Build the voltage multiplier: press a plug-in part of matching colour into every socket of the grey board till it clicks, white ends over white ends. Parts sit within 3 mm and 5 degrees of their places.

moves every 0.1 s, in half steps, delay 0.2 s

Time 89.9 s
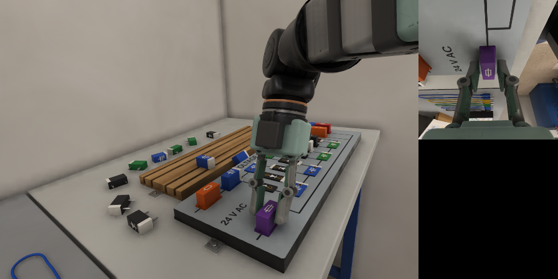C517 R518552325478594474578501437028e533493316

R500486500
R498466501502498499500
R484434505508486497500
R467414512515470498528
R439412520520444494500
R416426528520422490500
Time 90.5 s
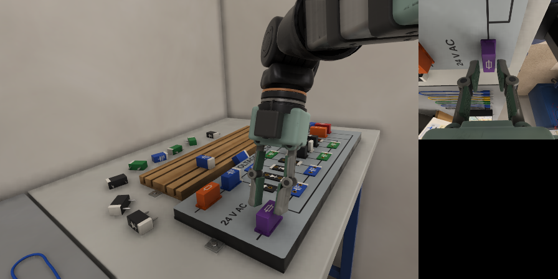C517 R517546326479594475579501439028e531489316

R398446534515408486500
R389462538508402483500
R385474540503402482500
R383482539499404479500
R383490539493406478500
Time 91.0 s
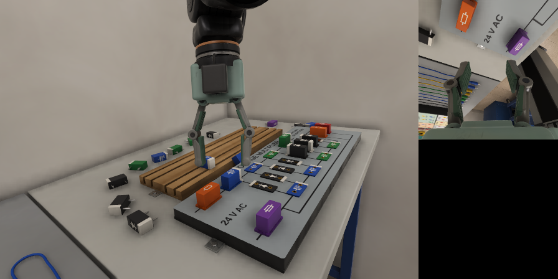C517 R502532331497598480599500483056e507475319

R383496539489408476500
R383502539486410474500
R381508540482412471500
R381516540476414470500
R383524539472418468500
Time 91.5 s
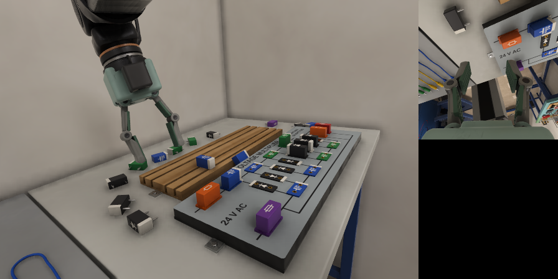C517 R474529340530594486579484559056e470475327

R385536540469422465500
R392548538467428464500
R412564533469442465500
R435572525472456471500
R467566516481474481500
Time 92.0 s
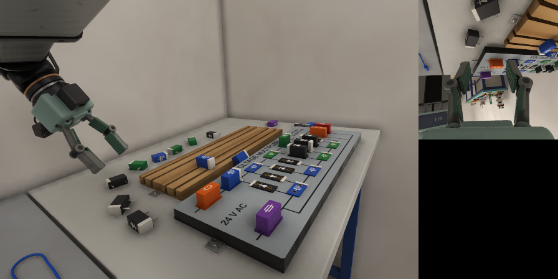C517 R450533348556583494530486594056e431487334

R491550508489488490500
R501528502
hold
R500502500500500500500
R500500500
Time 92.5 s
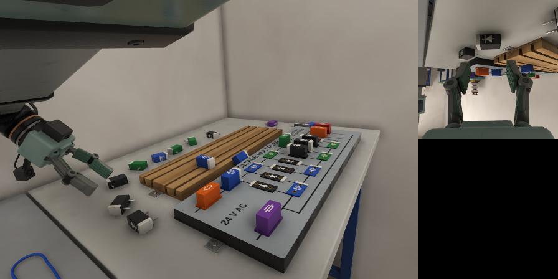C517 R440547353570571498503500600056e417503337

hold
R503502501
R508514502
R515530502
R523546502
R527556502
R523550499
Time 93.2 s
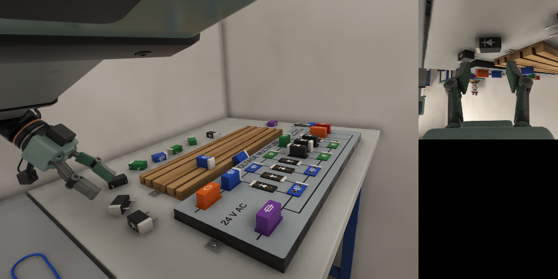C517 R441550353570571498503500600056e418505337

R516536499
R509520499
hold
hold
R500500500499500498474
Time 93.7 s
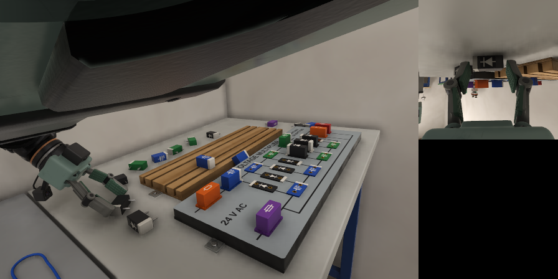C517 R446559353570571498503500600056e422513337

hold
hold
hold
hold
hold
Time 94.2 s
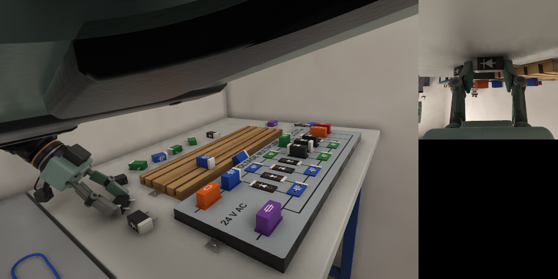C517 R446559353571570497503500600045e422514337

R500488500
R503472501503502501500
R514450503513506506500
R532434506526514512500
R563428510547526518500
R590432514564540523500
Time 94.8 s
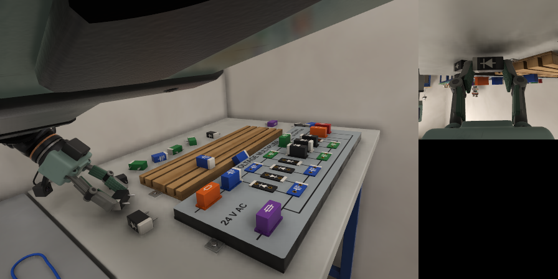C517 R446555353570571498505498600045e423510336

R612444519575550525500
R620454521580556529500
R624462523581560531500
R624468523581562534500
R625474522577564536500
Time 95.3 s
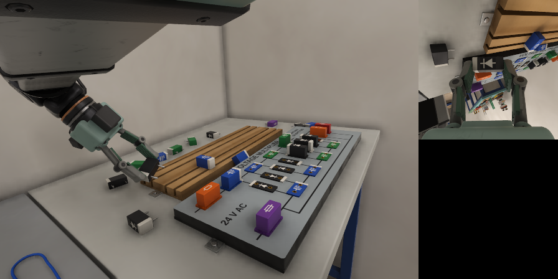C517 R466541356559579514537458583045e447493329

R628478523576564537500
R631482523573566541500
R631488523572568542500
R631494523571568545500
R632500525569568546500
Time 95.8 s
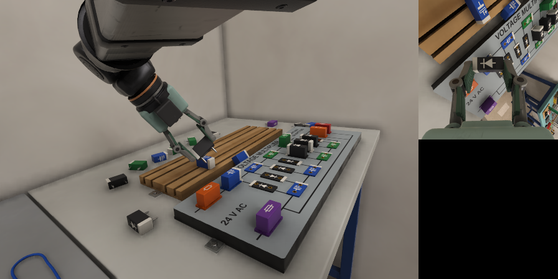C517 R494536362549579536579442521045e478488320

R635510526566566548500
R632520525562564548500
R613542521549556540500
R586560516534544531500
R550564511519526519500
